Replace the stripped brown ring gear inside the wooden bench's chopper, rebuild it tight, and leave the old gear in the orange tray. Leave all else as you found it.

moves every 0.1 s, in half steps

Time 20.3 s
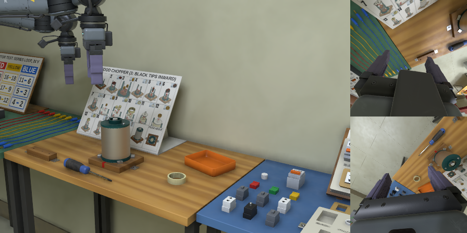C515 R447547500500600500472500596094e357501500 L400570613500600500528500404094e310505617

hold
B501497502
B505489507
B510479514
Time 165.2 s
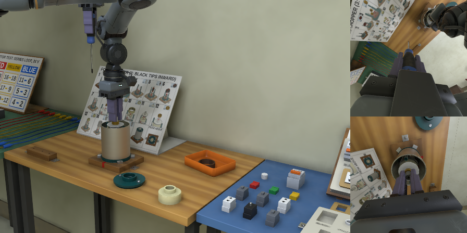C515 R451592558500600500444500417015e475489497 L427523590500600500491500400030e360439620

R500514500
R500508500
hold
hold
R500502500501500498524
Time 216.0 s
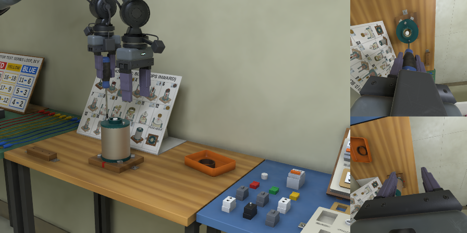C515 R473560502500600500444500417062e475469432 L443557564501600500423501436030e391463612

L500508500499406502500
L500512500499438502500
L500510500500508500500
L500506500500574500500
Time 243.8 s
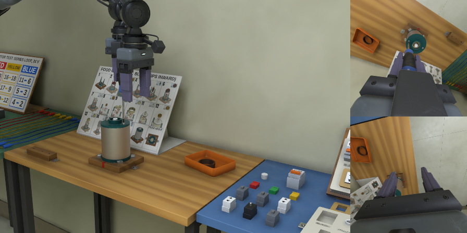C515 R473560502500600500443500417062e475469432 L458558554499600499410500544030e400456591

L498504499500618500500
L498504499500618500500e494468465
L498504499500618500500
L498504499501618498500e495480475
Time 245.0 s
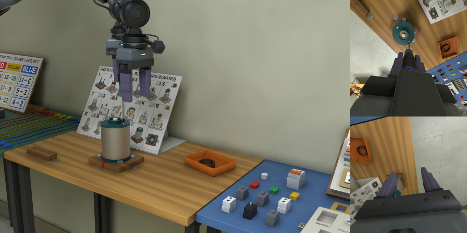C515 R473560502500600500443500417062e475470432 L458558554499600501600501499030e398449583

L500504500500608500500e500498500
L500504500500568500500
hold
hold
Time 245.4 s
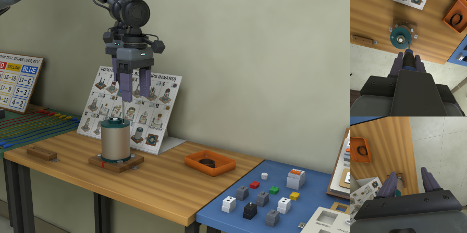C515 R473560502500600500443500417062e475469432 L458558554500600501586501449030e398448582

hold
L500496500500478500500
L498490499500450500500
L500490500500418500500
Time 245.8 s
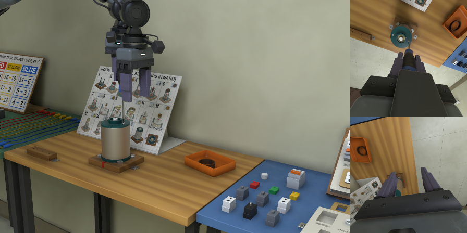C515 R473560502500600500443500417062e475469432 L458557554500600501592501460030e398449584

L500496500500394500500
L500498500500386500500
L500500500500384500500
L500500500500384500500
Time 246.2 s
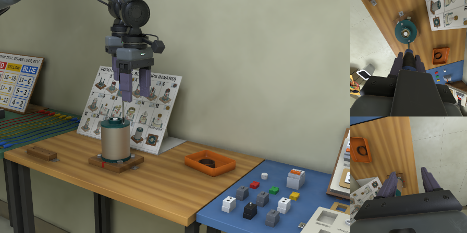C515 R473560502500600500444500417062e475469432 L458556554499600500588501548030e400455590

L500500500502384501500
L500500500502384501500
L501500498500384500500
L500500500500384500500
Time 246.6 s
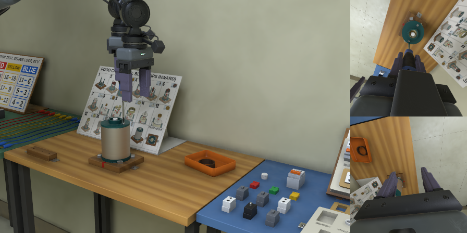C515 R473560502500600500443500417062e475469432 L458556554499600500517501598030e401463595

L500500500500384500500e501514510
L500500500500384500500e500504504
L501500498500384500500e499500502
L501500498500384500500e501504503
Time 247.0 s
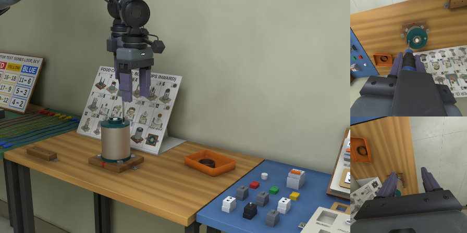C515 R473560502500600500444500417062e475469432 L458556554500600499434501575030e401465597

L500500500500384500500e499500502
L500500500500382500500e499498502
L500498500500382500500e499500502
L500498500499384502500e500500500
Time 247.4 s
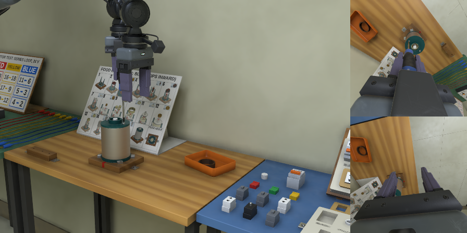C515 R473560502500600500444500417062e475469432 L458556553501600499400501495030e401465597

L499500502499384502500e501504503
L502500501500384500500e500498500
L502502501500388500500
L500506500500406500500
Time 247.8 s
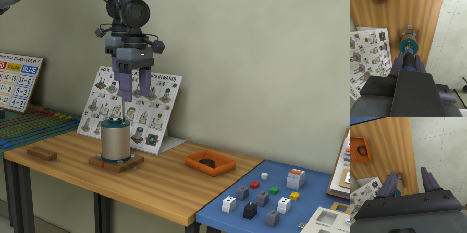C515 R473560502500600500443500417062e475469432 L458556554501600500440500420030e402467598

L500512500500440500500
L500510500500512500500
L500506500500582500500
L498504499500612500500
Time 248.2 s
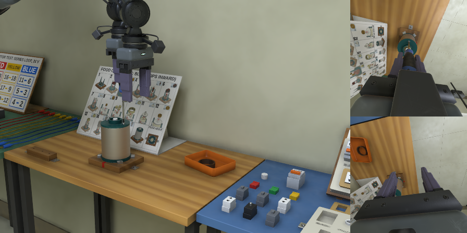C515 R473560502500600500444500417062e475469432 L458558554501600499437500422030e402468598

L498504499500618500500e494470487
L498504499500620500500
L498504499501620498500
L498504499501618498500e495468478
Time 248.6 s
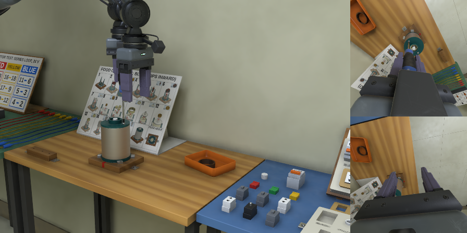C515 R473560502500600500444500417062e475469432 L458558554500600499401500489030e401462595

L498504499500618500500
L498504499500618500500
L498504499501620498500e493466470
L498504499501620498500
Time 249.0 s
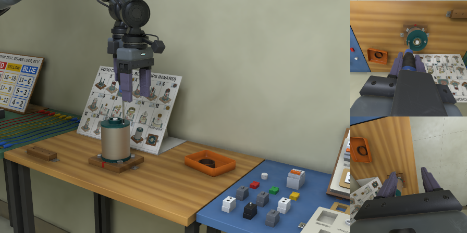C515 R473560502500600500444500417062e475469432 L458558554499600499438500578030e399455590

L498504499501620498500
L498504499500618500500e494470465
L500504500500618500500e496480473
L498504499501618498500e499494490
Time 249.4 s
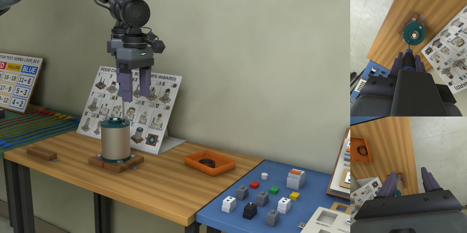C515 R473560502500600500444500417062e475469432 L458558554498600500523501597030e398449583

L498504499501618498500e501500498
L499504502500620500500e500500500
L502504501500618500500e500502500
L500504500500618500500e500502500
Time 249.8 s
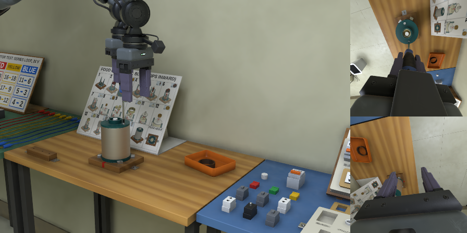C515 R473560502500600500443500417062e475469432 L458558554499600501590501543030e398449583

L500504500500618500500e501502503
L500504500500618500500e501502506
L500504500500610500500e499500502
L500504500500568500500
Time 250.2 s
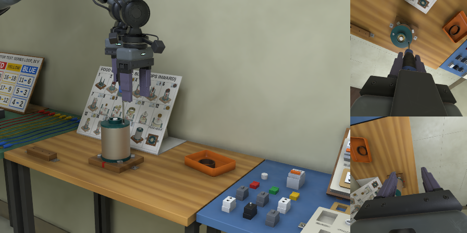C515 R473560502500600500444500417062e475469432 L458558554500600501591501459030e398449583

L500504500500524500500
hold
hold
L498496499500478500500
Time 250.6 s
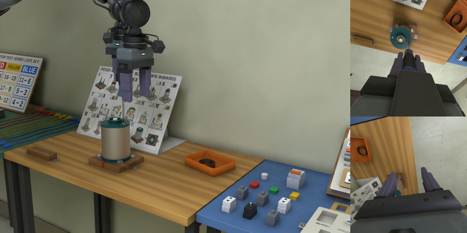C515 R473560502500600500444500417062e475469432 L458558554500600501586501449030e398448582

L498490499500450500500
L500490500500420500500
L502496501500396500500
L500500500500386500500
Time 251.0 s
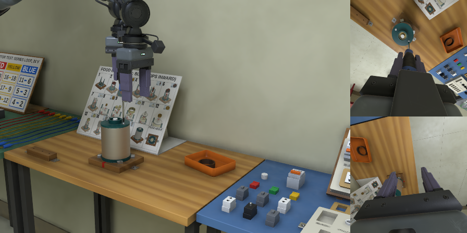C515 R473560502500600500443500417062e475470432 L458556554499600501600501494030e399452587

L498500499500384500500
L500500500500384500500
L500500500500384500500
L500500500502384501500
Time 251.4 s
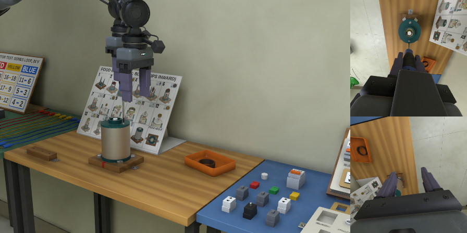C515 R473560502500600500443500417062e475469432 L458556554499600500558501581030e401459593

L500500500502384501500e506528516
L500500500500384500500
L500500500500382500500e501516513
L500500500500382500500e501508506
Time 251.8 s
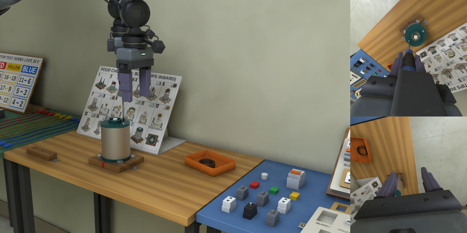C515 R473560502500600500443500417062e475469432 L458557554499600499473501596030e402465596

L501500498500384500500e499500502
L500500500500384500500e499500502
L500498500500384500500e499500502
L500500500500384500500e499500502
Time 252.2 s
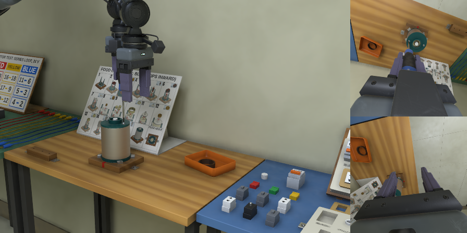C515 R473560502500600500444500417062e475469432 L458557554500600499408501539030e401465597

L500500500500384500500e502504501
L500498500500384500500e500500500
L502500501499382502500e500500500
L500500500499382502500e501500498
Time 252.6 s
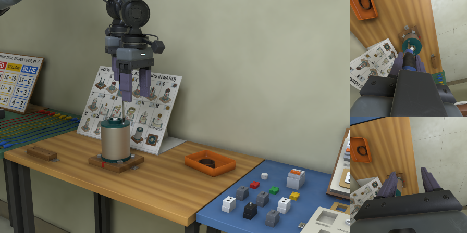C515 R473560502500600500444500417062e475469432 L458557554501600499412500452030e401466598

L500500500500388500500
L500506500500408500500
L500512500500440500500
L500510500500514500500
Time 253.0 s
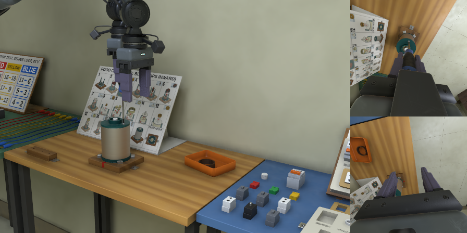C515 R473560502500600500443500417062e475469432 L458558554501600500459500409030e402470599

L500504500500582500500
L500504500500612500500e495472490
L498504499500618500500
L498504499501618498500
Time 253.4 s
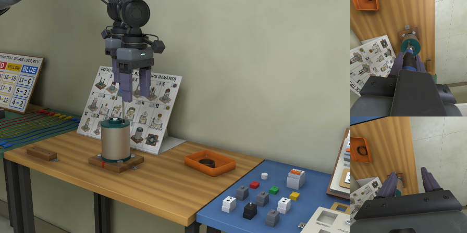C515 R473560502500600500444500417062e475469432 L458558554500600499410500457030e401465597

L498504499501618498500e496468481
L498504499500618500500
L498504499501618498500
L498504499501618498500e494468472
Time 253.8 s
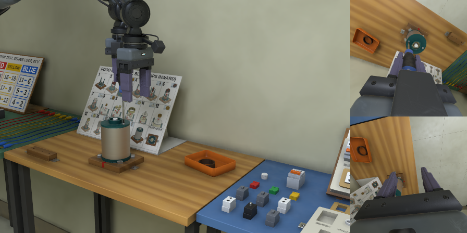C515 R473560502500600500443500417062e475469432 L458558554500600498406500534030e400458593

L498504499500618500500
L498504499500618500500
L498504499501618498500e494468465
L498504499501618498500
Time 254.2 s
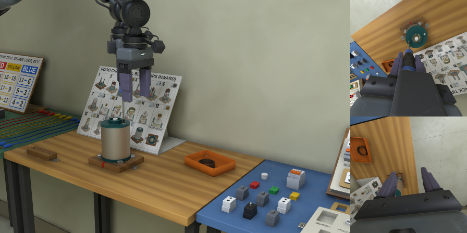C515 R473560502500600500444500417062e475469432 L458558554499600499479501598030e399451586

L498504499501618498500e497482475
L500504500500616500500e500496488
L500504500500616500500e502502497
L500504500500618500500e502502501
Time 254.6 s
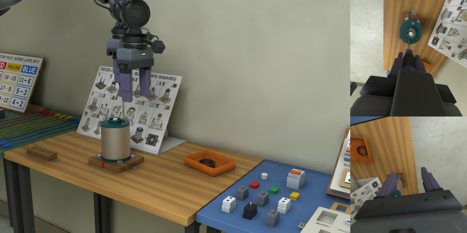C515 R473560502500600500443500417062e475470432 L458558554498600500563501578030e398449583

L500504500500618500500e502502501
L500504500500618500500e500500500
L500504500500618500500e501502503
L500504500500618500500e500502504
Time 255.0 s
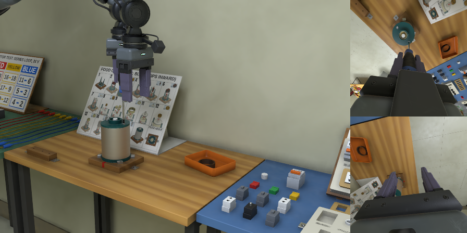C515 R473560502500600500443500417062e475469432 L458558554499600501600501499030e398449583

L500504500500608500500e499500502
L500504500500568500500
hold
hold
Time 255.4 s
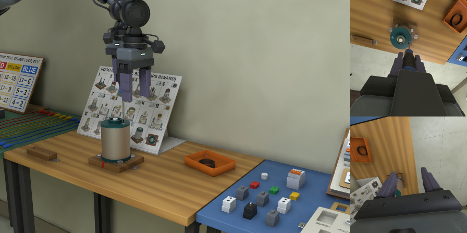C515 R473560502500600500444500417062e475469432 L458558554500600501586501449030e398448582

hold
L498496499500478500500
L498490499500450500500
L500490500500420500500
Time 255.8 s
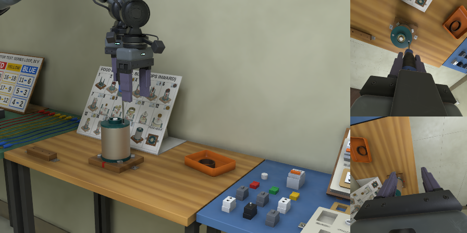C515 R473560502500600500444500417062e475469432 L458557554500600501594501466030e398449584

L500496500500396500500
L500500500500386500500
L500500500500384500500
L500500500500382500500
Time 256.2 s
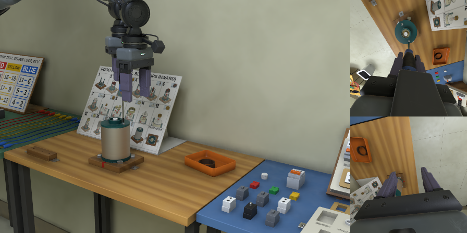C515 R473560502500600500443500417062e475469432 L458557554499600500588501548030e400456590

L500500500500384500500
L500500500502384501500
L500500500502384501500
L500500500500384500500e504526517
